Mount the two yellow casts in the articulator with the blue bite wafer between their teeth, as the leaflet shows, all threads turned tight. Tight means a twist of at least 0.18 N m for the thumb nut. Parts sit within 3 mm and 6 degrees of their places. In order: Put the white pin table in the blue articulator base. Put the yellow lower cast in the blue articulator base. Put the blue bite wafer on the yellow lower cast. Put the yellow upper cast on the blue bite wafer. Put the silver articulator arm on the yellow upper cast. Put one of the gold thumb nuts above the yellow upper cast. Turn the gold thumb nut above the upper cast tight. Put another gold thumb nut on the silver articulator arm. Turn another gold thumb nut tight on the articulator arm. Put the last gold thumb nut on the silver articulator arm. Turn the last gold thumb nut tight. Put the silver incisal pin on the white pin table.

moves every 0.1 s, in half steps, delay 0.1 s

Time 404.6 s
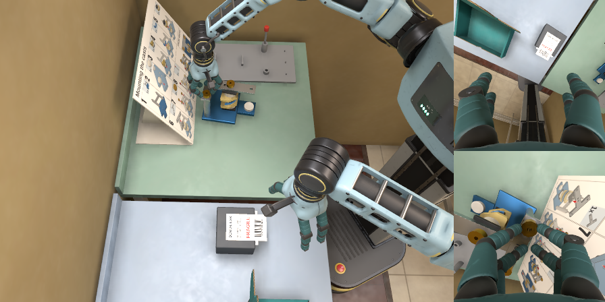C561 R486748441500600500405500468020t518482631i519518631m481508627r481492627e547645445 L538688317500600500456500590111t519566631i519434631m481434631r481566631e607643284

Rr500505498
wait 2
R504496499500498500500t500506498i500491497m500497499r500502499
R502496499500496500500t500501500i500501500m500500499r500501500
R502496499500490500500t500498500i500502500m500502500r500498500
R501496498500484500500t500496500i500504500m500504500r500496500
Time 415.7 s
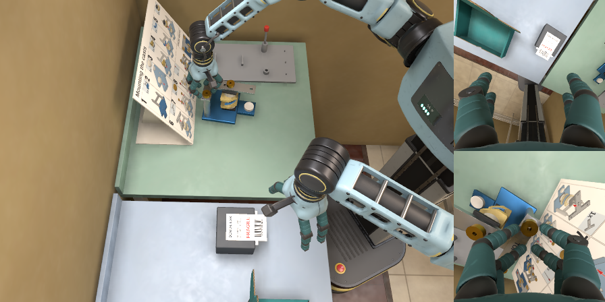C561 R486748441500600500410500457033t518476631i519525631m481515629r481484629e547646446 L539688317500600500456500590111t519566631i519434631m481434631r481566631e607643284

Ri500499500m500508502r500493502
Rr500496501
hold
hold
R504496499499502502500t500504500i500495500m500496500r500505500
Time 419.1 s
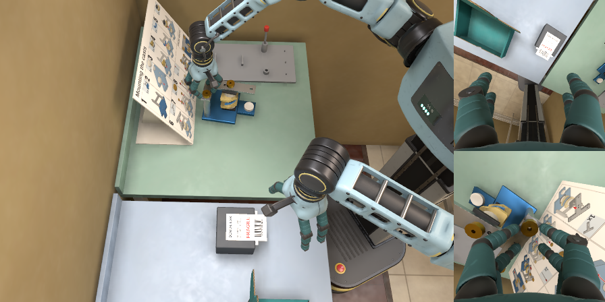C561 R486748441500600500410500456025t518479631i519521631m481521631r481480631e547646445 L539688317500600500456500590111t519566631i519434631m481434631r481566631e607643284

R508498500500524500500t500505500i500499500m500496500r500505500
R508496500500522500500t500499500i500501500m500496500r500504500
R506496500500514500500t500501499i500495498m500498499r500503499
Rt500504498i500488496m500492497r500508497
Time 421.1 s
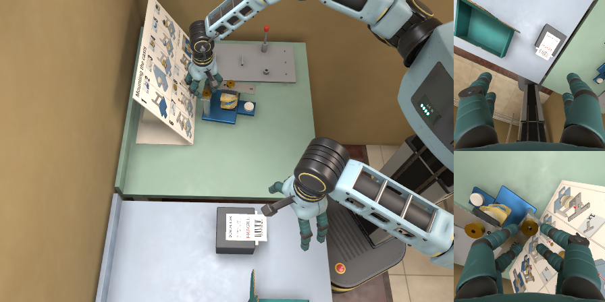C561 R486748441500600500410500456032t518476631i519524631m481521630r481479631e547646445 L538688317500600500456500590111t519566631i519434631m481434631r481566631e607643284

hold
hold
R504498499500502500500t500505500i500490500m500496500r500505500
R504498499500506500500r500505500
R506498500500516500500t500505500i500495500
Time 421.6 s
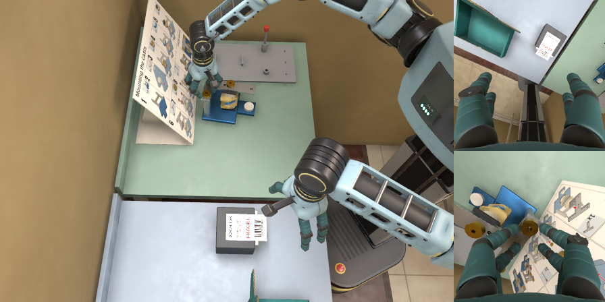C561 R486748441500600500410500456026t518478631i519521631m481521631r481479631e547646445 L539688317500600500456500590111t519566631i519434631m481434631r481566631e607643284

R508498500502524501500t500505500i500501500m500496500r500505500
R508498500502522501500t500500499m500496500r500504500
R507498498500514500500t500499499
Rt500503499i500491498m500496499r500504499
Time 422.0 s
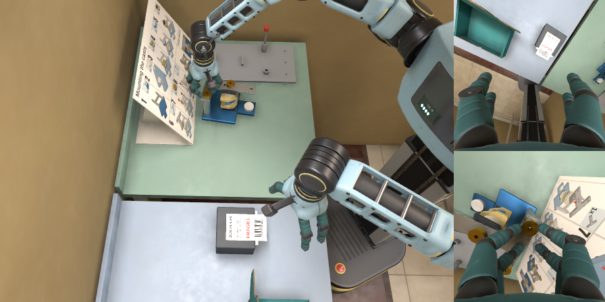C561 R486748441500600500406500467023t518481631i519521632m481517631r481484631e547645445 L539688317500600500456500590111t519566631i519434631m481434631r481566631e607643284

Rt500509498i500485496m500491497r500509497
Rt500512496i500481493m500487494r500514494
Rm500489495
Rt500512496i500482493m500492497
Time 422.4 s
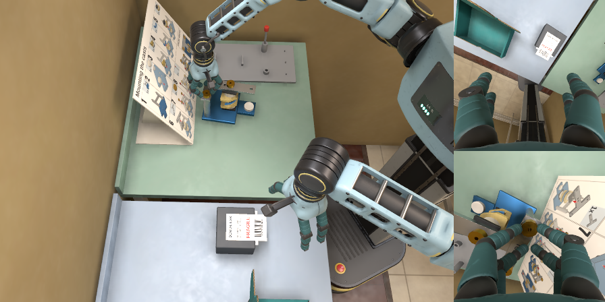C561 R486748441500600500405500468019t518483630i519518631m481507627r481494627e547645445 L538688317500600500456500590111t519566631i519434631m481434631r481566631e607643284

Rm500495498
hold
Rt500508497i500486495m500497498r500504498
Rt500503499i500495498m500499499r500501499
R502496501500496500500t500499500i500501500m500501500r500499500e500508506
R502496501500490500500t500497500i500503500m500503500r500497500
R501498498500484500500t500495500i500505500m500505501r500495501
R501498498500480500500t500494500i500505499m500511502r500488502
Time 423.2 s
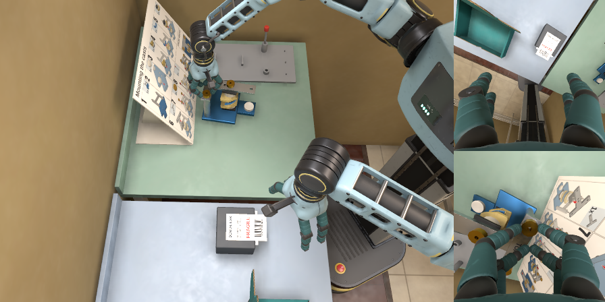C561 R486748441500600500406500466023t519481631i519521631m481508627r481493627e547646446 L539688317500600500456500590111t519566631i519434631m481434631r481566631e607643284

R501498498499480502500t500496500i500503500m500512503r500487503
R501498498499486502500i500501500m500511503r500488503
hold
Rm500504501
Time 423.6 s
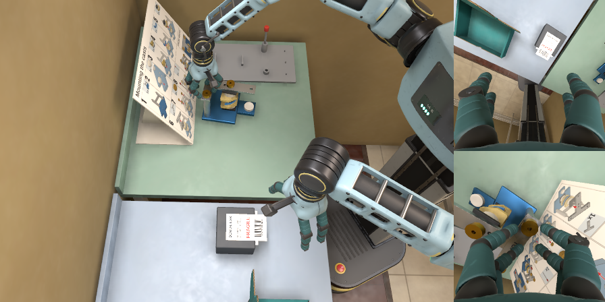C561 R486748441500600500410500456032t519476631i519525631m481520630r481480630e547646446 L538688317500600500456500590111t519566631i519434631m481434631r481566631e607643284

Rr500498501
Rm500502501
Rr500499500
Rr500499500
Rt500505501i500495500m500495500r500505500
R504496499502502501500t500510501
R506496500502506501500t500507501i500495500m500494500r500505500
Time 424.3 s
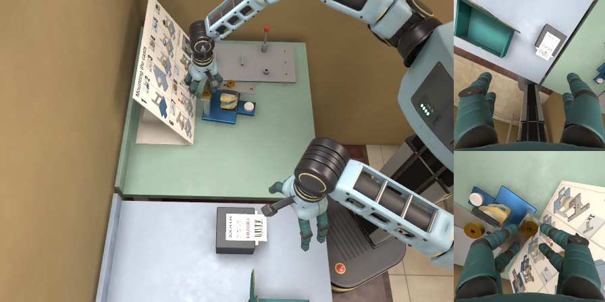C561 R486748441500600500410500456028t519478631i519523631m481522631r481478631e547646446 L539688317500600500456500590111t519566631i519434631m481434631r481566631e607643284

R506496500500516500500t500506500i500495500m500494500r500505500
R506498500500524500500t500503499i500496499m500497499r500503499
R506498500500522500500t500507497i500490497m500492497r500509497
Rt500511495i500484494m500487494r500513494
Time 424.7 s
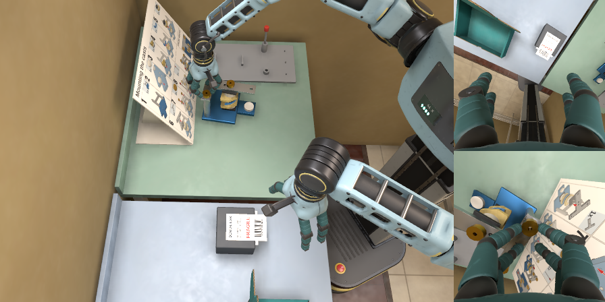C561 R486748441500600500407500463022t518482632i519520632m481517631r481483631e547646446 L539688317500600500456500590111t519566631i519434631m481434631r481566631e607643284

Rt500512495i500483493m500487494r500514494
Rt500512496i500482493m500490496
Rt500510496i500485494m500497499r500503499
Rt500507498i500490497m500502502r500498502
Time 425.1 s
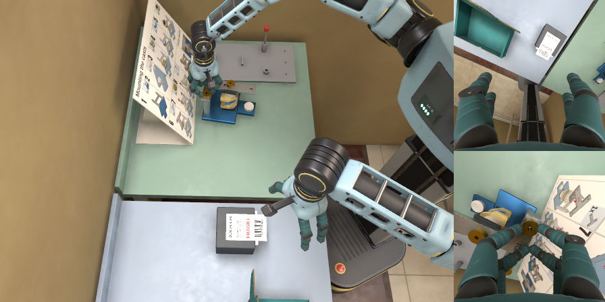C561 R486748442500600500405500468020t518483631i519520631m481509628r481492628e547645445 L539688317500600500456500590111t519566631i519434631m481434631r481566631e607643284

Rt500506498i500492497m500504502r500496502
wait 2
R502496499500498500500t500503499i500495499m500501500r500500501
R501496498500494500500t501500500i500499500m500498499r500502499
R501496496500488500500t500498500i500502500m500501500r500499500
R501496496500484500500t500496500i500504500m500503500r500497500
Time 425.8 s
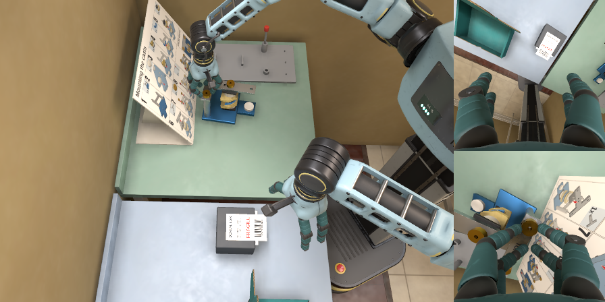C561 R486748441500600500406500465023t519481631i519520631m481509628r481491628e547645445 L539688317500600500456500590111t519566631i519434631m481434631r481566631e607643284

R501498498500482500500t500494500i500507500m500510501r500490501
R502498499500482500500i500505500m500511502r500489502
Rt500498500i500501500m500510502r500490502
Rm500507502r500493502
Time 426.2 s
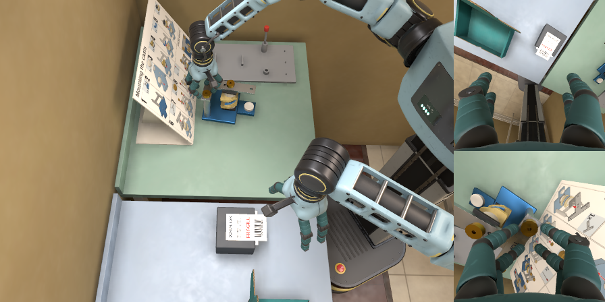C561 R486748441500600500410500456033t518476631i519526631m481518630r481483630e547646446 L539688317500600500456500590111t519566631i519434631m481434631r481566631e607643284

R502498499r500495501
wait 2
Rm500501500
hold
Rt500506500i500495500m500495500r500505500
R504498499500502500500m500495500
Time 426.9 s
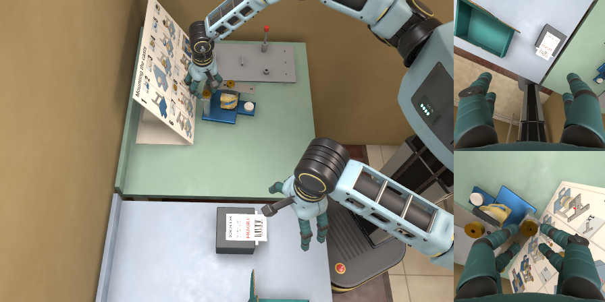C561 R486748441500600500411500455032t518476631i519524631m481523631r481477631e547646446 L538688317500600500456500590111t519566631i519434631m481434631r481566631e607643284

R506498500500506500500t500506500i500495500m500495500
R506498502500516500500t500501500i500495500m500495500r500505500
R508498502500524500500i500499500m500495500r500505500
R506498500500522500500t500504499i500495499m500496499r500504499
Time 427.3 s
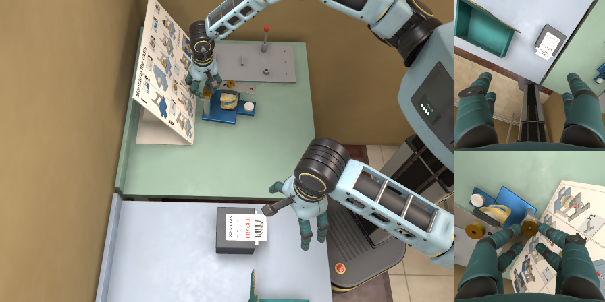C561 R486748441500600500409500458023t518481632i519521631m481518631r481482631e547646446 L539688317500600500456500590111t519566631i519434631m481434631r481566631e607643284

R506498500t500509497i500489496m500492497r500508497
Rt500513495i500483493m500487494r500513494
hold
Rt500512496i500482493m500491496r500509496
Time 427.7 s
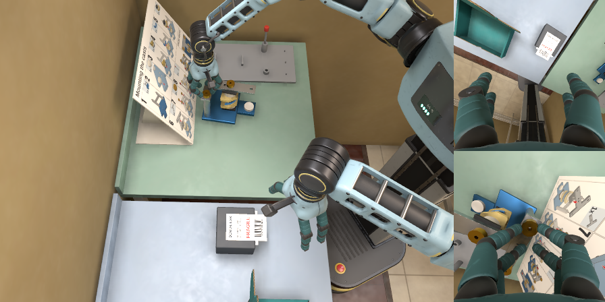C561 R486748442500600500406500467019t518483631i519519631m481508628r481492628e547646445 L539688317500600500456500590111t519566631i519434631m481434631r481566631e607643284

Rr500505498
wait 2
Rt500506498i500491497m500498499r500502499
R502496499500496500500t500500499i500501500m500501500r500500499
R502496499500490500500t500498500i500502500m500502500r500498500
R501496498500484500500t500496500i500504500m500504500r500496500
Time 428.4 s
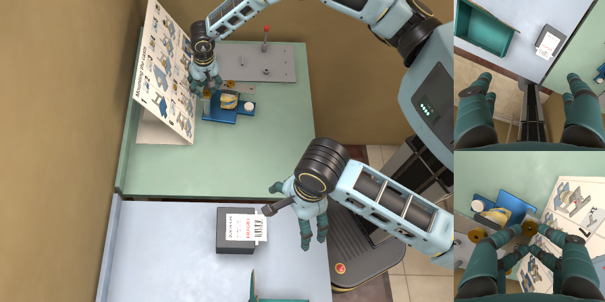C561 R486748441500600500406500465023t518481631i519521631m481507627r481493627e547646445 L539688317500600500456500590111t519566631i519434631m481434631r481566631e607643284

R501498498499480502500t500494500i500506500m500510502r500490502
R501498498499480502500t500494500m500512503r500488503
Rt500497500i500501500m500512503r500489503
Rr500492503
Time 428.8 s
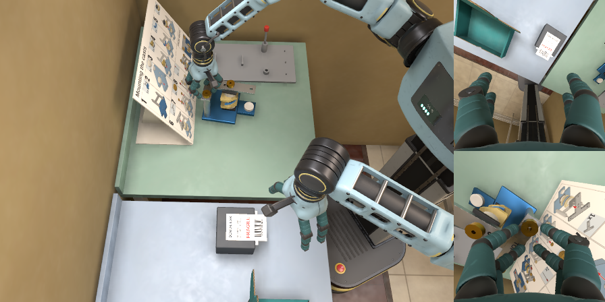C561 R486748441500600500411500455034t518475631i519525631m481518629r481482629e547646446 L539688317500600500456500590111t519566631i519434631m481434631r481566631e607643284

R502498499502498501500t500501500m500505502r500495502
Rm500503501r500496501
Rm500502501
R504498499500500500500
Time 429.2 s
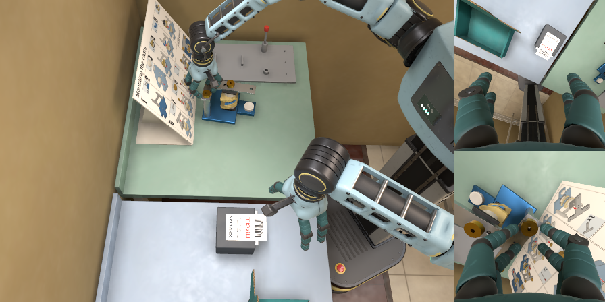C561 R485748441500600500411500454031t518476631i519524631m481523631r481477631e547646446 L539688317500600500456500590111t519566631i519434631m481434631r481566631e607643284

Rm500501500
Rt500505500i500495500m500495500r500505500
R504496499500502500500r500505500
R504496499500506500500i500495500
R506496500500516500500t500505500i500495500m500495500r500505500
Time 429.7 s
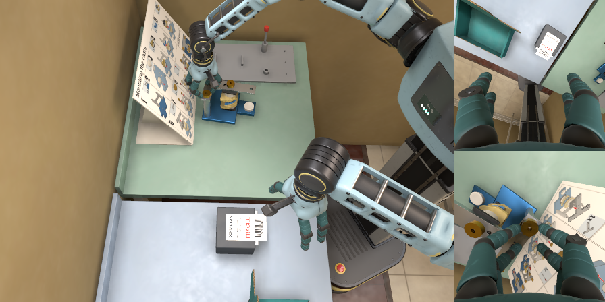C561 R486748441500600500411500455024t518480631i519521631m481519631r481480631e547646446 L539688317500600500456500590111t519566631i519434631m481434631r481566631e607643284

R508498500500524500500t501500500i500500499m500496500r500505500
R508498500500524500500t500502499i500496499m500497499r500502499
R506498500500516500500t500505498i500490496m500493497r500507497
Rt500510497i500483495m500487495r500512495
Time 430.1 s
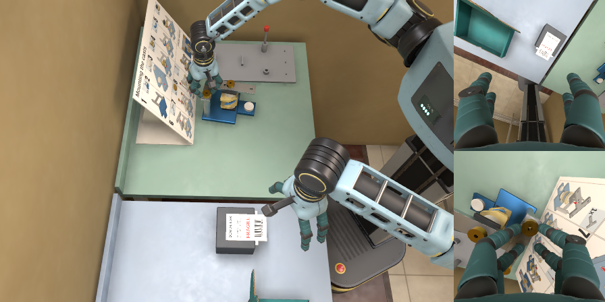C561 R486748441500600500406500467022t519482631i519520631m481515630r481485630e547645445 L539688317500600500456500590111t519566631i519434631m481434631r481566631e607643284

Rt500510497i500482494m500487495r500513495
Rt500511496m500490496r500510496
Ri500483494
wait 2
R502496499500498500500t500505498i500491497m500498499r500502499
R502496499500496500500t500499500i500499500m500501500r500500501
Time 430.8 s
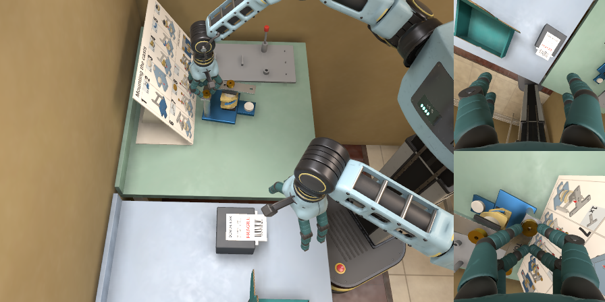C561 R486748441500600500405500468019t519483630i519519631m481506627r481493627e547645445 L538688317500600500456500590111t519566631i519434631m481434631r481566631e608643284

R502496499500490500500t500498500i500502500m500502500r500498500
R502498499500484500500t500496500i500504500m500504500r500496500
R501498498500480500500t500495500i500506499m500510501r500490501
R501498498500480500500t500495501i500505500m500512503r500488503
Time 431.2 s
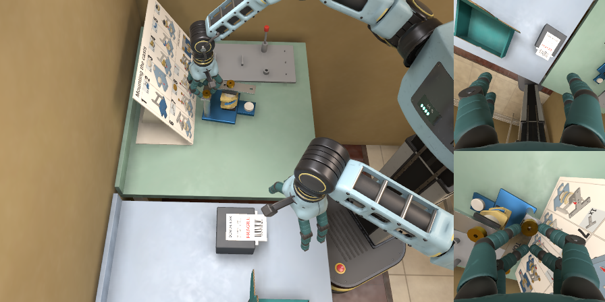C561 R486748441500600500408500462026t519479631i519522631m481509627r481491627e547646445 L539688317500600500456500590111t519566631i519434631m481434631r481566631e607643284

Rt500498500i500502500m500512503r500489503
Rm500509502r500492502
Ri500499500m500506501r500495501
hold
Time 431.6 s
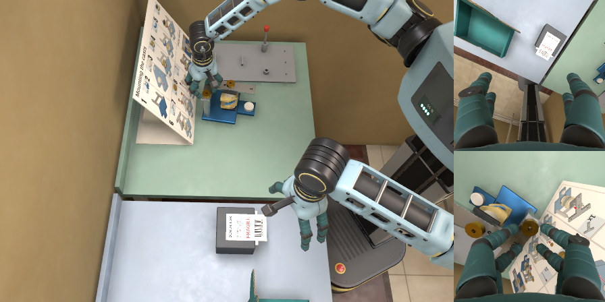C561 R486748441500600500411500455032t519476631i519525631m481521630r481479630e547646446 L538688317500600500456500590111t519566631i519434631m481434631r481566631e607643284

Rm500502501r500498501
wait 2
R504498499499502502500t500509500i500495500m500495500r500505500
R504498499499506502500
R506498500500516500500t500504500i500495500m500495500r500505500
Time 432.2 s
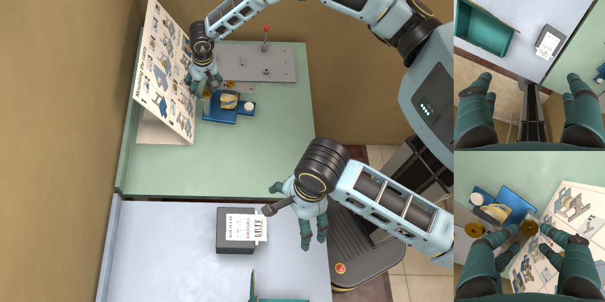C561 R486748441500600500410500456026t519480631i519522631m481522631r481478631e547646446 L538688317500600500456500590111t519566631i519434631m481434631r481566631e607643284

R506496500500524500500t500498500i500495500m500495500r500505500
R506498500500522500500i500500499m500495500r500504500
R506498500500514500500t500505498i500495498m500495498r500505498
Rt500510497i500489496m500491496r500509496
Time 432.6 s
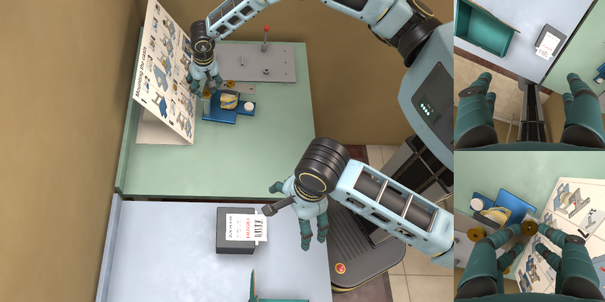C561 R486748441500600500406500466024t519480631i519520631m481516631r481484631e547645445 L538688317500600500456500590111t519566631i519434631m481434631r481566631e607643284

Rt500513496i500483494m500487494r500514494
Rt500511497r500511495
Ri500483494
Rm500496499r500504499
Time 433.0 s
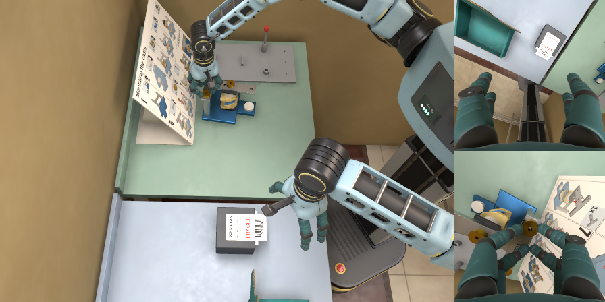C561 R486748442500600500405500468019t519483630i519519631m481507627r481494627e547645445 L539688317500600500456500590111t519566631i519434631m481434631r481566631e607643284

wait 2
R502496499t500505498i500491497m500498499r500502499
R502496499500496500500t500501500i500501500m500500499r500500499
R501496498500490500500t500498500i500502500m500502500r500498500
R501498498500484500500t500496500i500504500m500504500r500496500
R501498498500480500500t500494500i500506500m500509502r500490502
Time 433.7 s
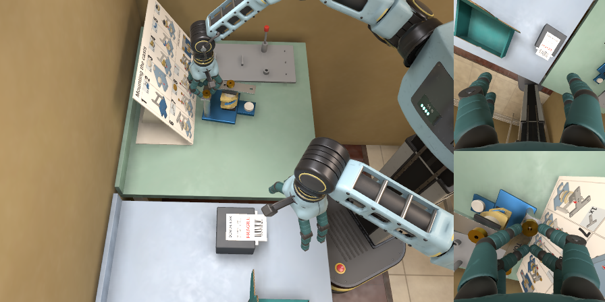C561 R486748441500600500406500466022t519482631i519521631m481508627r481493627e547645445 L539688317500600500456500590111t519566631i519434631m481434631r481566631e607643284

R501498498500480500500t500494500i500504500m500512503r500488503
Rt500497500i500501500m500511503r500488503
Rm500509502r500491502
hold
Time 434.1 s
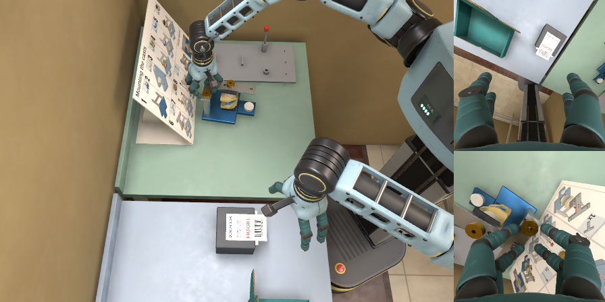C561 R486748441500600500410500455033t519475631i519525631m481519630r481481630e547646445 L538688317500600500456500590111t519566631i519434631m481434631r481566631e607643284

hold
Rt500510500i500490500m500497501r500503501
R504498499502506501500
R506498500502516501500t500505500i500496500
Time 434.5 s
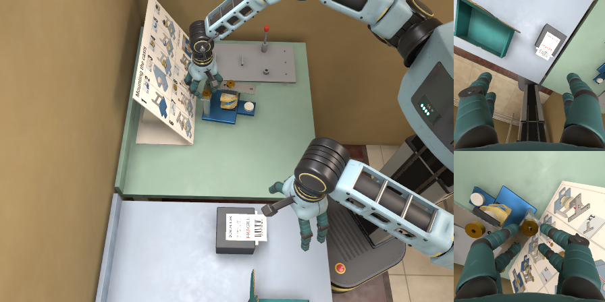C561 R486748441500600500410500455024t519480631i519521631m481521631r481479631e547646445 L539688317500600500456500590111t519566631i519434631m481434631r481566631e607643284

R508498500499524502500t500499500i500501500m500495500r500505500
R508498500499522502500t500502499i500497499m500498499r500502499
R506498500500516500500t500507498i500490497m500493497r500507497
Rt500511496i500484494m500488495r500512495
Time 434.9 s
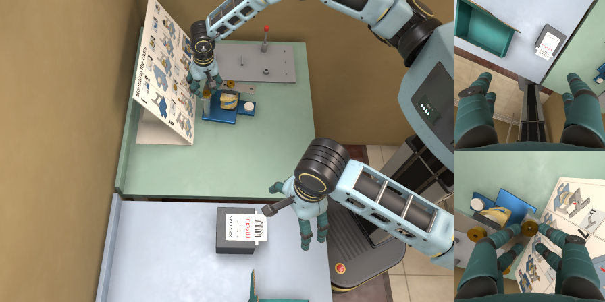C561 R486748441500600500406500466023t519481631i519521631m481517631r481483631e547645445 L539688317500600500456500590111t519566631i519434631m481434631r481566631e607643284

Rt500512496i500481493m500486494r500514494
Rm500489496r500511496
Rm500495498r500506498
Rr500503499
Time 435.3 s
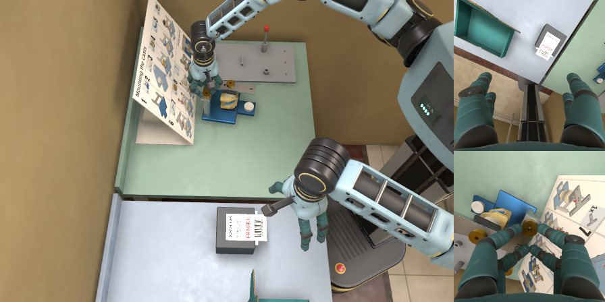C561 R486748441500600500405500469019t519483631i519519631m481506626r481493626e547645445 L538688317500600500456500590111t519566631i519434631m481434631r481566631e607643284

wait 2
R502498499500498500500t500506498i500491497m500498499r500502499
R502498499500494500500t500501500i500501500m500501500r500501500
R502498499500488500500t500498500i500502500m500502500r500498500
R501498498500484500500t500496500i500504500m500504500r500496500
R501498498500482500500t500494500i500505500m500509502r500490502
